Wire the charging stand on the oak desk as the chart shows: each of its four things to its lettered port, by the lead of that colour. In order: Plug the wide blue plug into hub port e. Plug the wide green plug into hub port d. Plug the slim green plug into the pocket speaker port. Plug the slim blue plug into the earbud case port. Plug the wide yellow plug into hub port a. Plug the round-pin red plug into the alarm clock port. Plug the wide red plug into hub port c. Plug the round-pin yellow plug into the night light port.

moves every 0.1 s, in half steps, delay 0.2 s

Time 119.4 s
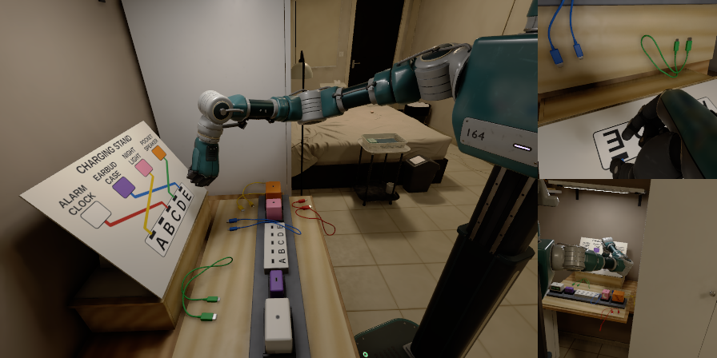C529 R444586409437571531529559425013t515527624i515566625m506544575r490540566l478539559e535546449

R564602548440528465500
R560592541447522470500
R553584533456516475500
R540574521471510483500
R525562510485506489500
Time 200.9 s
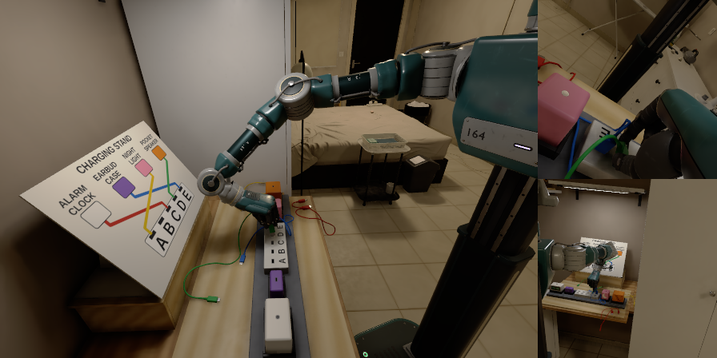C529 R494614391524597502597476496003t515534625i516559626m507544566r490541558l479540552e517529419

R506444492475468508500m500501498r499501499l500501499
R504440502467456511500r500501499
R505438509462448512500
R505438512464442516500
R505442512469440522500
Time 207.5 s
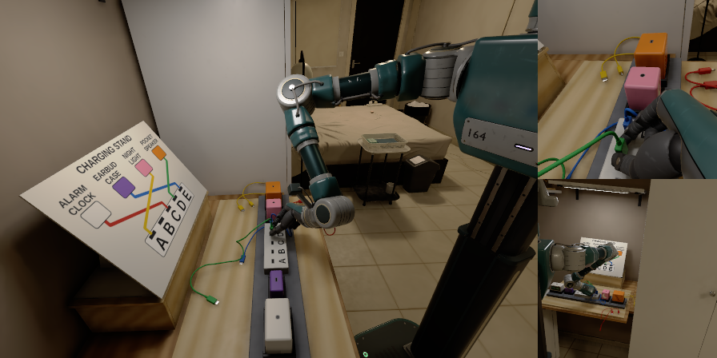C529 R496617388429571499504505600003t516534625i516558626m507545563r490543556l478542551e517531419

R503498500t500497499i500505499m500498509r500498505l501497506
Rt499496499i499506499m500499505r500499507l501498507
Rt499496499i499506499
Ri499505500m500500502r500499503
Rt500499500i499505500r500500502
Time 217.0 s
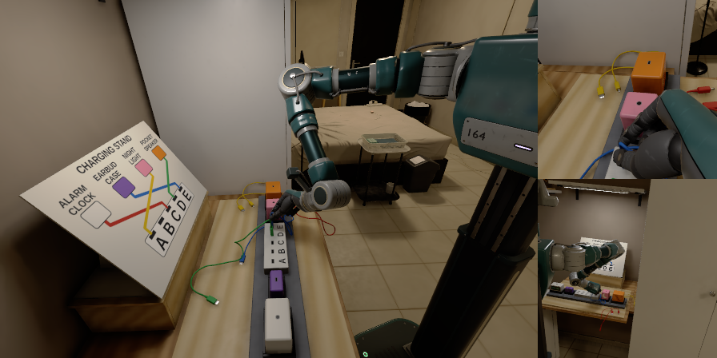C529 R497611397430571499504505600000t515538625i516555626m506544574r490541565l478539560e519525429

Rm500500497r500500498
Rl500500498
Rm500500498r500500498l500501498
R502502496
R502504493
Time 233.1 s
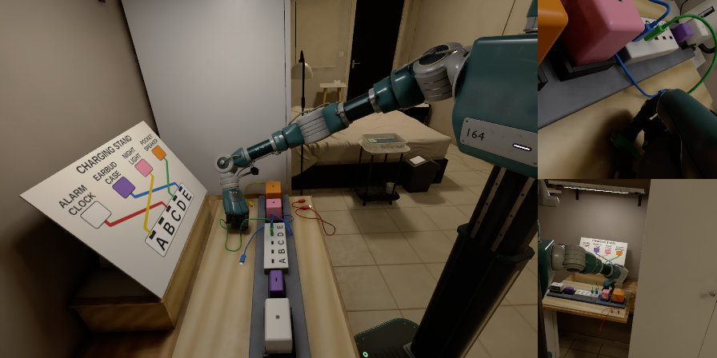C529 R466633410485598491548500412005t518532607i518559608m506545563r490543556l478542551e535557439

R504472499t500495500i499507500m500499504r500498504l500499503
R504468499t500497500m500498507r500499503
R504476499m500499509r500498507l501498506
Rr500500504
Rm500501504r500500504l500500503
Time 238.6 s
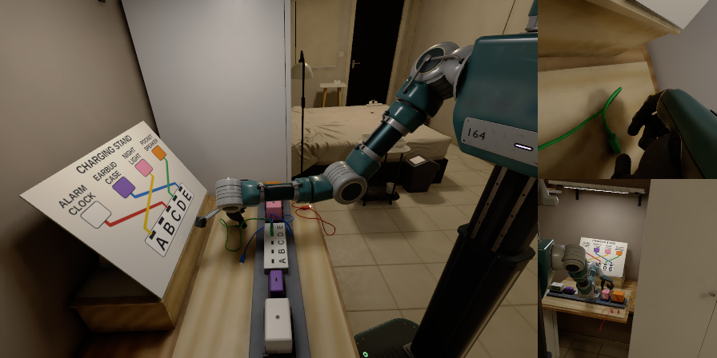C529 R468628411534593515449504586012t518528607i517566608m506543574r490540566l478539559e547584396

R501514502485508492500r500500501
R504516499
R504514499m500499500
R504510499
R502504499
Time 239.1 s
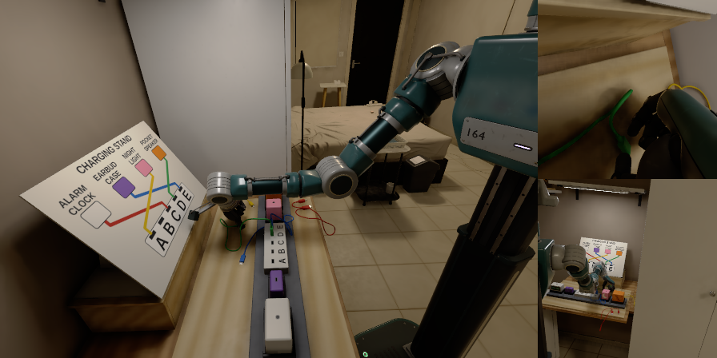C529 R467632411542591501456519588011t518529607i517566608m506544574r490540566l478539559e543581396

hold
hold
hold
hold
hold
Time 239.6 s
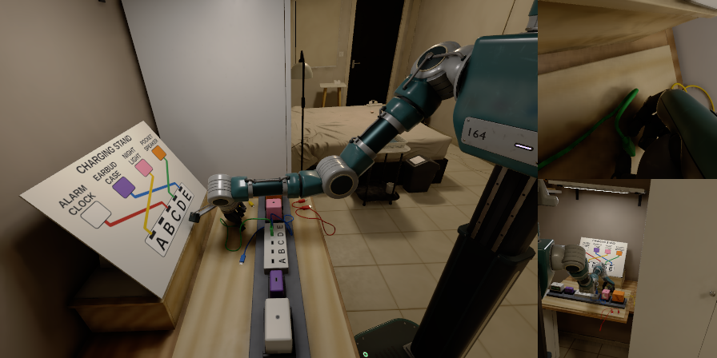C529 R467633411541591501456519588011t518529607i517565608m506543574r490540566l478539559e543581396

hold
hold
hold
Rt500505500i501495500
hold
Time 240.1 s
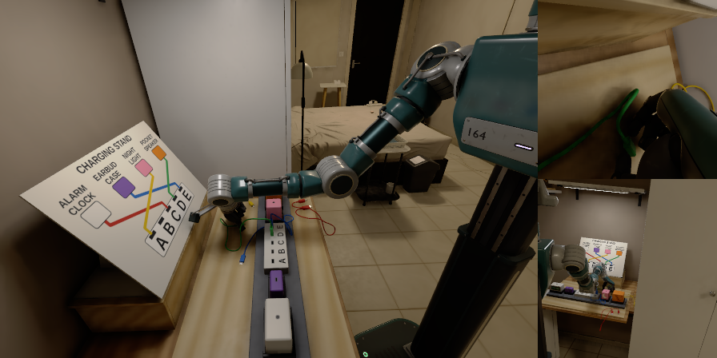C529 R467633411541591501456519588011t518529607i517565608m506543574r490540566l478539559e543581396

hold
R504500499i500495500
Rt500501500i500495500
Rt500497499i500499500
Rt500501498i500499498m500500499r500500499
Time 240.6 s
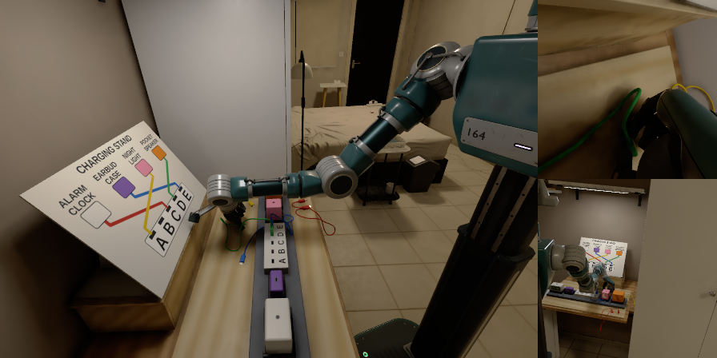C529 R467633411541591501456519588003t518533607i518560608m506543574r490540566l478539559e543581396

Rt501504497i501497497m500500497r500500497l501500497
Rt501506497i501495497
Rt500503499i500496499m500500497r500500497
Rt499501500i500497500m500500497r500500497l500500498
Ri500498500m500500497l500500498
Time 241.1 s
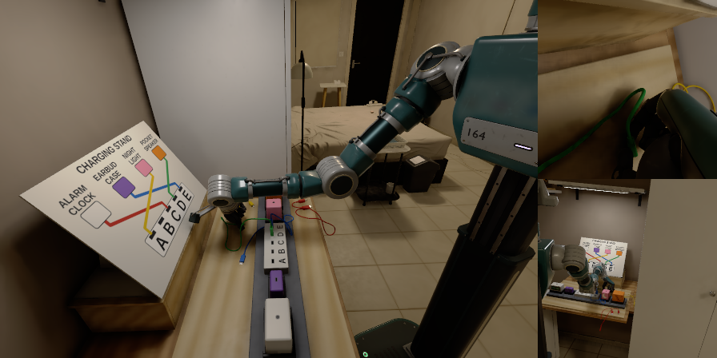C529 R468633411542591501456519588002t518534605i519558606m507543571r490540563l479539557e543581396

Rt500501500m500500497r500500497l500500498
Rr500501498l500501498
Rm500501498
R504498499i500499500m500501500l500501500
R507496499t499500500i500499500m500500501r500499501l500499501
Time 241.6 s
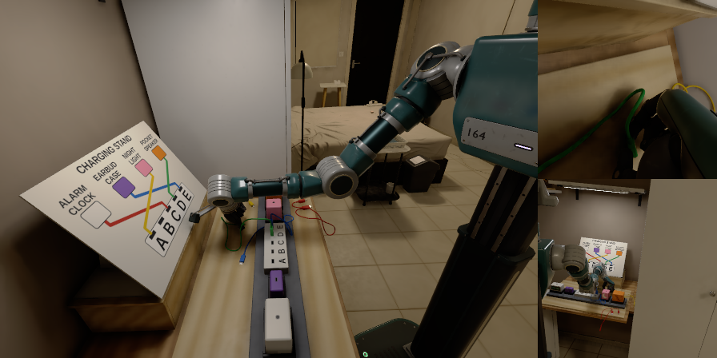C529 R467633411542591501456519588002t518534606i518558607m507543567r490541560l479540554e543581396

R507496499t500499500i500501500l500499501
R506494500t500498500i500502499
Rt500497500
Rt500497500i500503500
hold
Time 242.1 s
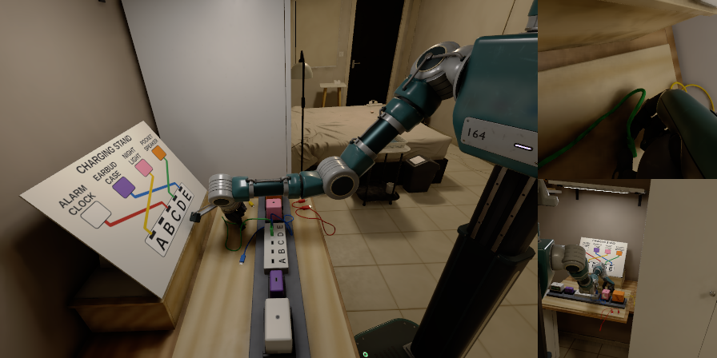C529 R468632411541591501456519588005t518532606i518560607m507543568r490540560l478540554e544581397

Ri499503500m500500503r500500502l500500502
Ri499502500m500500505
Rr500500502
Rm500500503r500500502l501500502
Rr500500502
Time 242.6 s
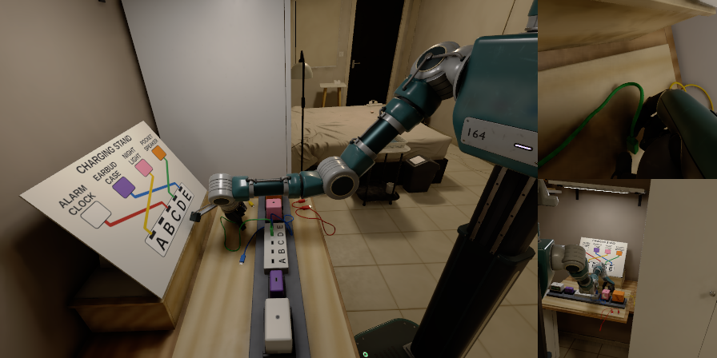C529 R468632411542591501456519588009t518530606i518564607m507543572r490540562l478540556e544581397

Rr500500502
Rm500500501r500500502l500500502
hold
R503498500t500498500i500502500
R502494509
R501490513
R499488514
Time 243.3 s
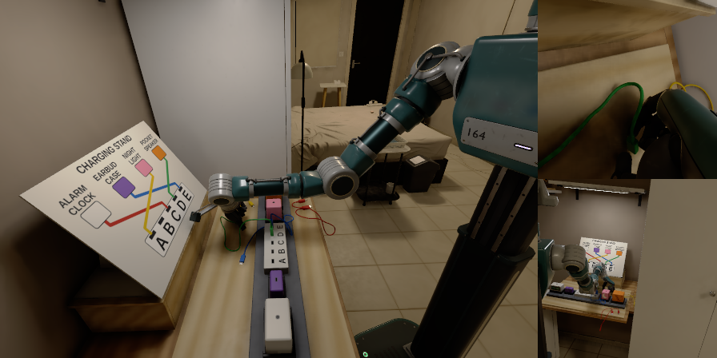C529 R468632411542591501456519588011t518529606i518565607m507543574r490540566l479539559e544581397

R498486510504500505500
R498482507512500511500
R501478504520500514500
R503474500523500517500
R503476500518500514500
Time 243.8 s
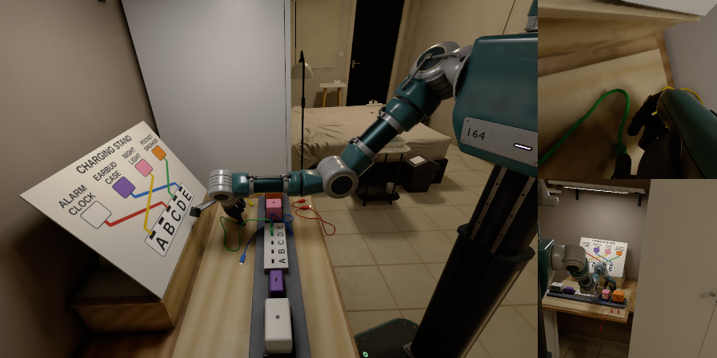C529 R467629415537593506456513589012t518528606i518566607m507543574r490540566l479539559e545583398

R504486499509500508500
hold
hold
R502490499
R502480499
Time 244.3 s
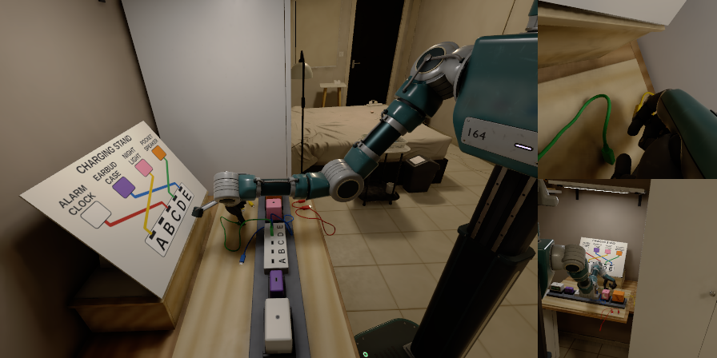C529 R467626415530594515455500589012t518528606i518566607m507543574r490540566l479539559e548585398

R502482499
hold
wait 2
Rt500497504i499504506
Rt500487514i497516515
Rt499474517i497530516
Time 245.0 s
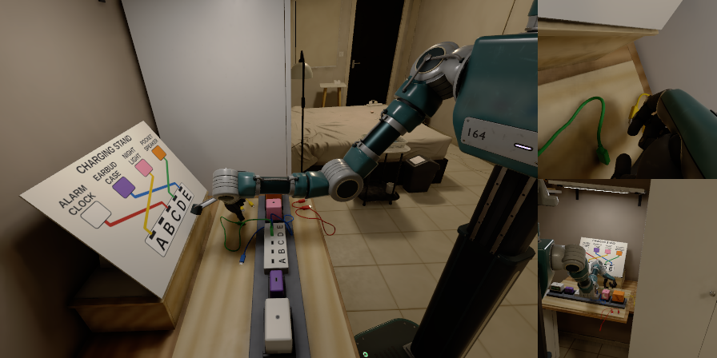C529 R467623415530594515455500589012t518527606i518567608m507543574r490540566l479539559e547584398

Rt499467512i499532508
Rt499475504
Rt498487499i501509499
Rt498495499
hold
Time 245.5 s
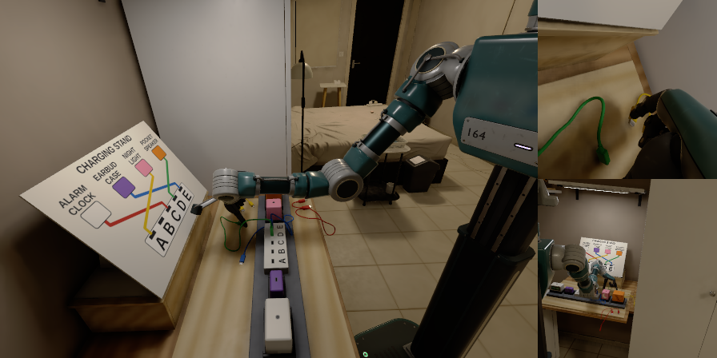C529 R467623415530594515455500589067t517491624i515604624m507543574r490540566l479539559e547584398

hold
Rt500503501i500497501
R503498497501502502500t500509502i500492502
Rt500513501i500489501
R503498497503504503500t500512500i500487500
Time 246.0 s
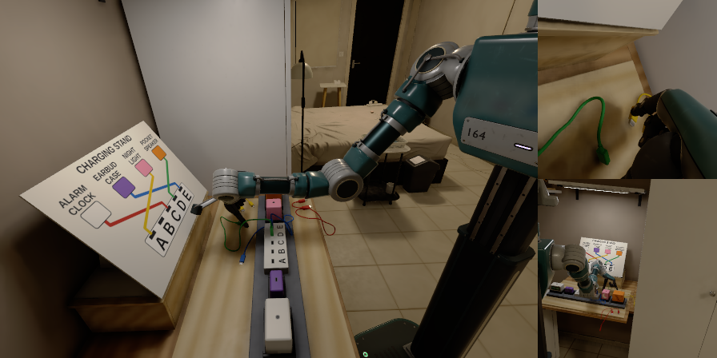C529 R467623415530594515456500590066t515492624i515602625m507543574r490540566l479539559e547584398

R503498497503504503500t500509500i500489500
R503498495503504503500t500510500i500488500
R503498495504504505500t500512500i500487500
R503498495504506505500t500510500i500488500
R503498495504506505500t500509500i500488500
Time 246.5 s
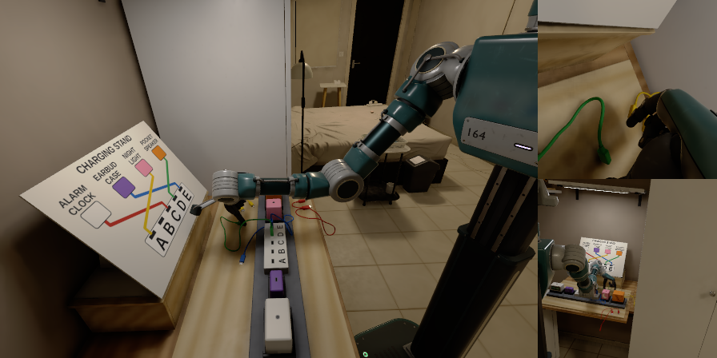C529 R467623414528595516459497591037t515510625i515581625m507543574r490540566l479539559e547584397

R503496495504508505500t500509500i500488500
R503498495505506506500t500509500i500495500
R502498496505506506500t500509500i500495500
R503498495504506505500t500503499i500495499r500501500
R503496495504506505500t500501500i500498500
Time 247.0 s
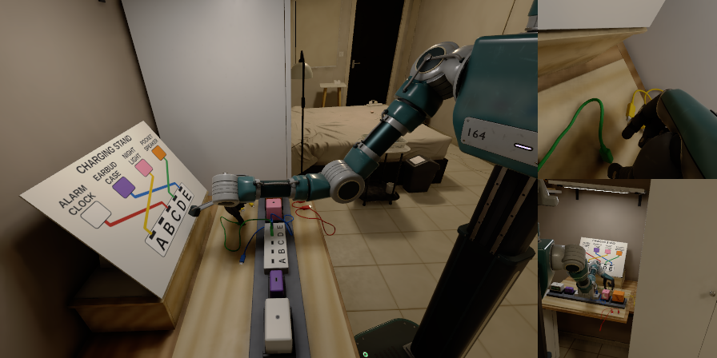C529 R467623413525595519464491593017t515524625i515568625m507543574r490540566l479539559e547584396

R503498495504506505500t500502500i500499500
R502498496504506505500t500507499i500496499m500500499r500500499l500500499
R502498496501504504500t500502500i500499500m499500500r500500501l500499500
R502498496501504504500i500501500
Rl500500501
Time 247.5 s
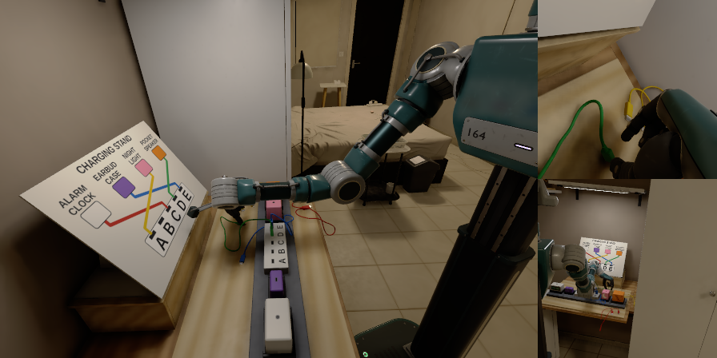C529 R466623412522595520469488594008t515530624i515563625m507543574r490540565l479539559e547584394

R503498497
hold
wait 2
R502510499504504502500t500502500i500499501
R502520499504506502500t500506499i500497500m500500499r500500499l501500499
R500522497t500503500i499499500m501500500l501500500
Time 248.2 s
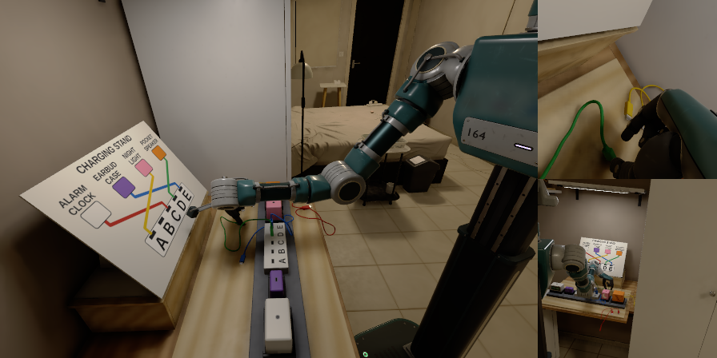C529 R466623412522596520471487595011t515528625i516565625m506543574r490540567l478539560e547584394

R502516499t500503499i500497499
R502510499t501506498i501493498m500500499r500500498l500500499
R503506500t500501500i500498500m499500500r499500500l499500500
Rt500504499i500496499m500500499r500500499l500500499
Rt500507498i501494498m500500497r500500497l500500497
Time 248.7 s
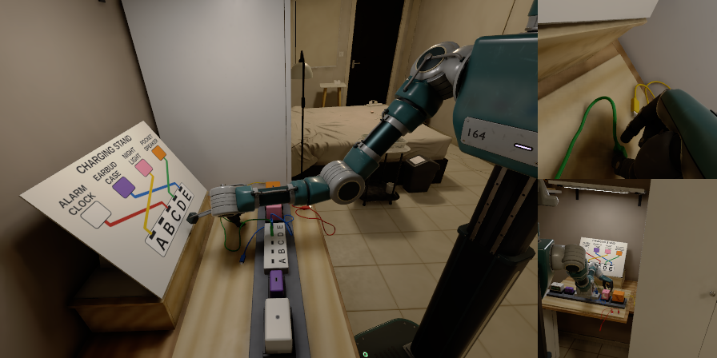C529 R466628412522595521473485595002t516535623i516559624m506543573r490540565l479539559e546583393

Rt500497501i500503501m500500501r500500501l501500501
Ri499505502
Rt500497501i499503501l500500502
Rt500506498i500494498m500500499r500500499l500500499
Rt501513496i502487496m500500497r500500497l500500497
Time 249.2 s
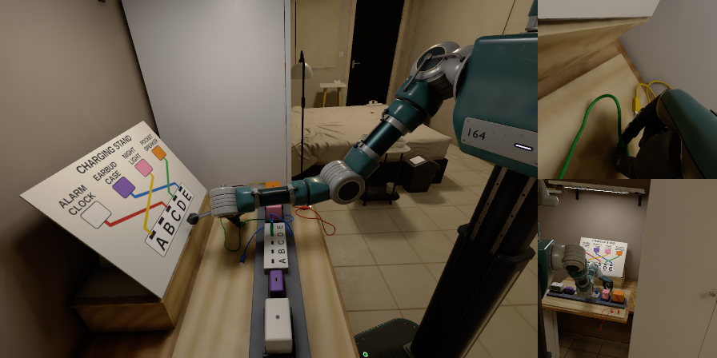C529 R466628412522595521473485595005t515533624i516561626m506543574r490540566l479539560e546583393

Rt499503501i500497501m500500501r500500501l500500501
Rt500497501i500503501m500500502r500500501l500500501
Rt500503499i500497498m500501500r500501500l501500500
Rt501509496i501491496m500500497r500500497l501500497
Rt501514496i502487496r500500497
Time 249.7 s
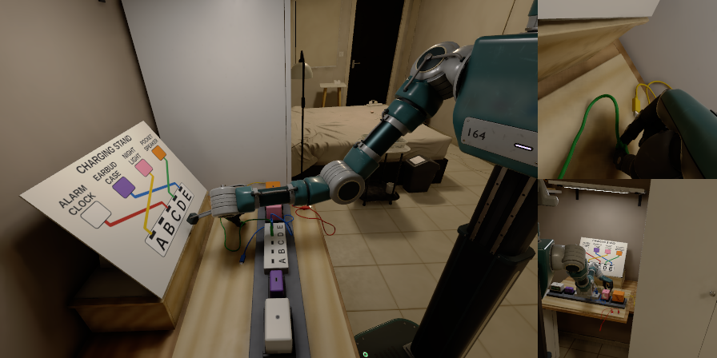C529 R466628412522595521473485595000t515536624i516558625m506543574r490540566l479539559e546583393

Rm500500497r500500497l501500497
Rm500500497r500500497
Rm500500497r500500497l500500498
Rm500500497r500500497l500500498
Rm500500497l500500498
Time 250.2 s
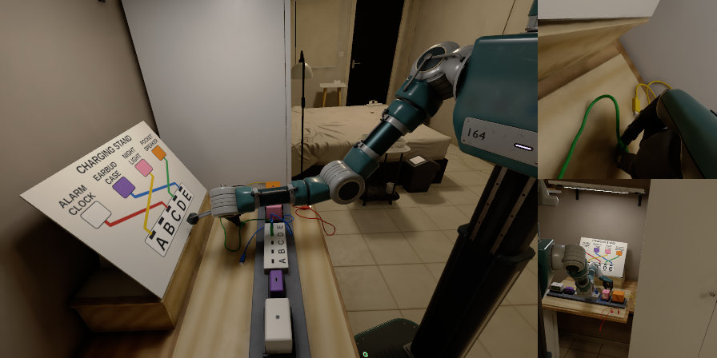C529 R466628412522595521473485595000t515538624i516556625m506544569r490540561l480539555e546583393

R503496497t502514495i503487495m500500497r500501497l500501498
R503478497i503486494m500500497
R503454497501502502500t502515495i502485494m500500497l500501499
R503432500504506505500m500501498r499501499l500501499
R503418500507514508500
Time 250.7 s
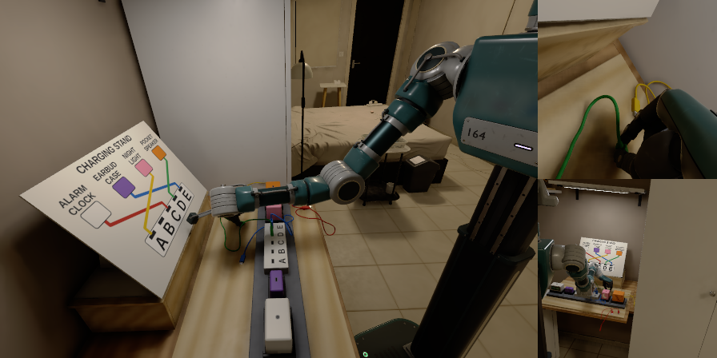C529 R466625412522595521473485595000t515538624i518556625m506544565r490541557l479540552e546583393

R503416500516532515500
R503424500525546523500m500501499r500502499l500501499
R503438500529554527500e464462465
R505450503529556527500e467456444
R508460503528554529500e470450433
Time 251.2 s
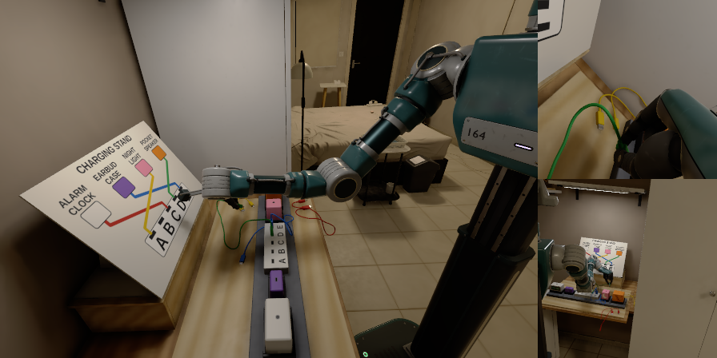C529 R466606413515595529500471596000t515538624i516556625m507545563r490543556l478542551e540578389

R511464504529552527500e470442436
R512468505531552529500e469436447
R515470508528550529500e466434458
R518470511528546529500e469438468
R523472514528544529500e473442478
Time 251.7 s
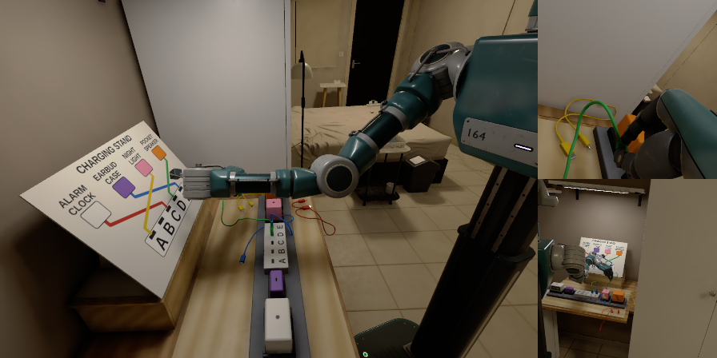C529 R467597415510589546552456574000t515538624i516556625m507546562r490543556l478542551e533564374

R531472520528546532500e478452484
R541474528528548534500e487466488
R557480540529550539500e502496487
R572484551526550541500e520526490
R584496556520544541500e534552497
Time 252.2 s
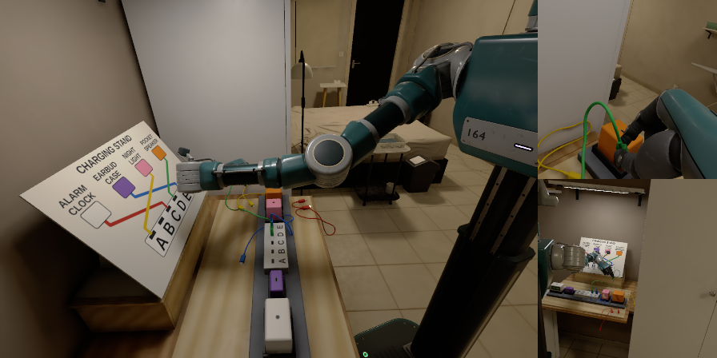C529 R474590421508579561586463535000t515538624i516556625m507546562r490543556l478542551e531556368

R584504556516538539500e541562504
R578522549511532533500e539560514
R564534540507526526500e533552519
R540546524503516516500e524538521
R518548508e513526521
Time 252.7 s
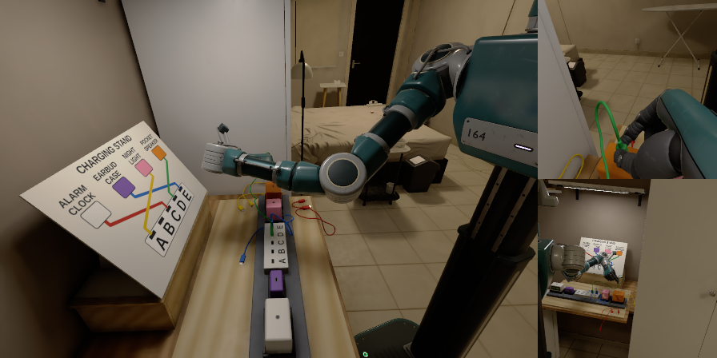C529 R494592435506571570600493499000t515538624i516556625m507546562r490543556l478542551e541570368

R506532500e505514514
R503512497500500500500
hold
hold
hold
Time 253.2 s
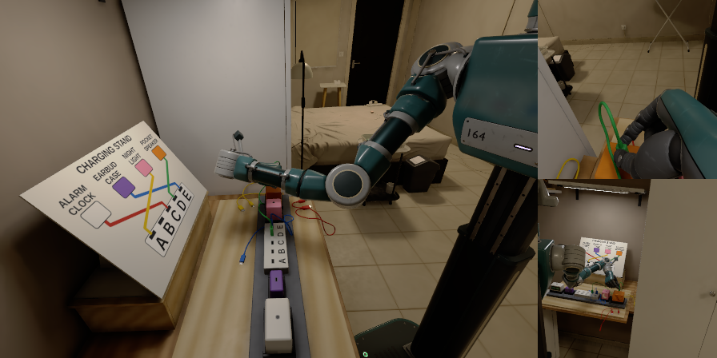C529 R497600437506571570600497494000t515538624i516556625m507546562r490543556l478542551e543574371

R503502500500502503500
R504504499500504506500
R504506499500506506500
R503508497500506506500
hold
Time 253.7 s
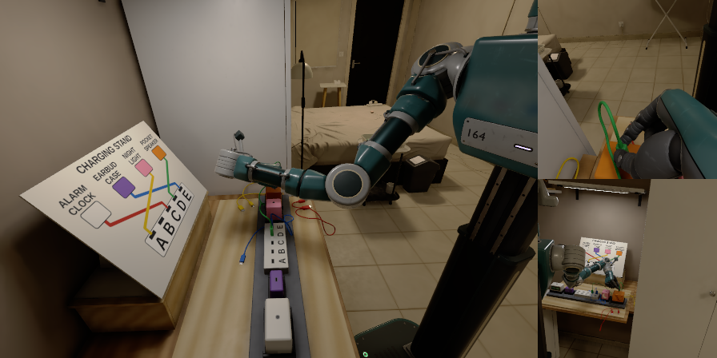C529 R497601437506571570600500492000t515538624i516556625m507546562r490543556l478542551e543573371

hold
hold
R503500497
R503502497500498500500
hold
R504502499t503516494
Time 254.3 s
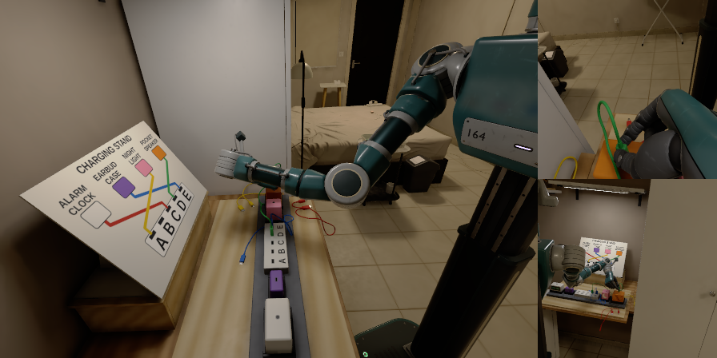C529 R497602437506571570600501490000t515538624i516556625m507546562r490543556l478542551e543573371

R504504499
R504506499e501506510
hold
R503504500
hold
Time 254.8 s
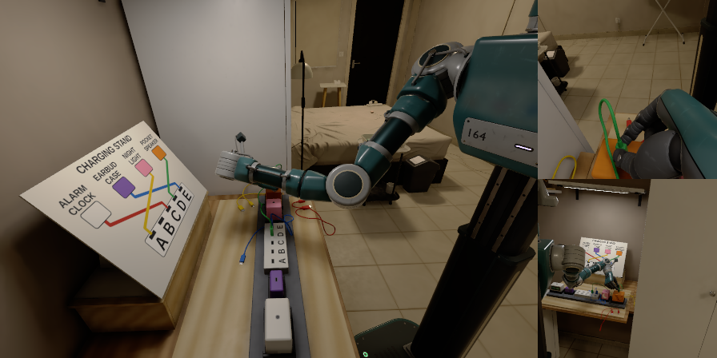C529 R497603437505571570600502491000t516538624i516556625m507546562r490543556l478542551e543574371

hold
R502500499
R503496500
R503496500
R504496499
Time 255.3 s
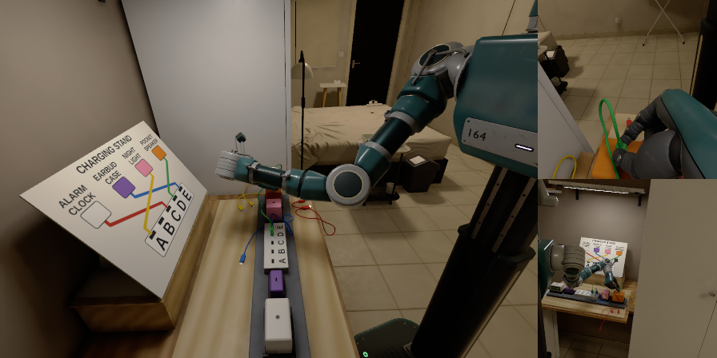C529 R497602437505571570600501491000t516538624i516556625m507546562r490543556l478542551e543574372

R503496497
hold
hold
hold
R503496503490496495500e490490501
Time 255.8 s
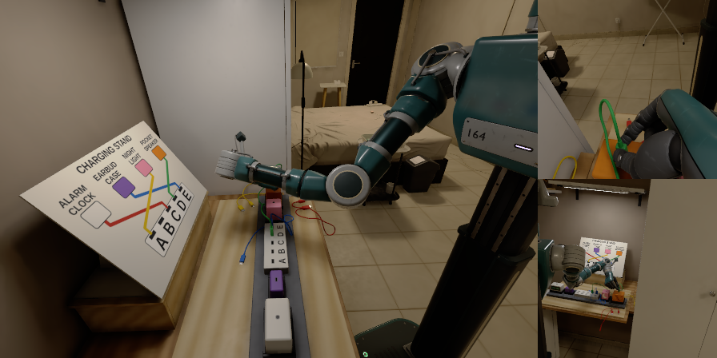C529 R497602437505572570600501491000t516538624i516556625m507546562r490543556l478542551e543574371

R501496504481494490500
R501496504483496493500
Rt501515494
hold
hold
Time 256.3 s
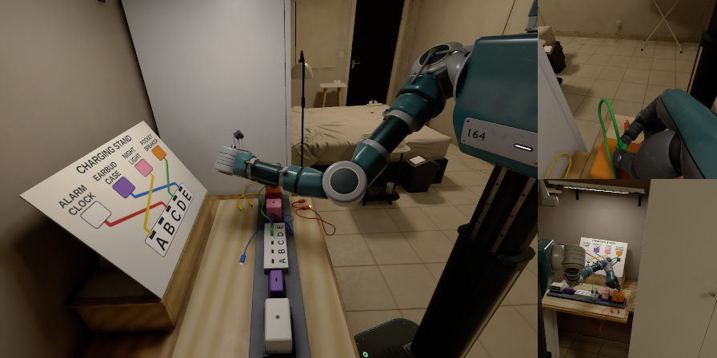C529 R497602438507578563600496494000t516538624i516556625m507546562r490543556l478542551e541573372

hold
hold
hold
hold
R506500498
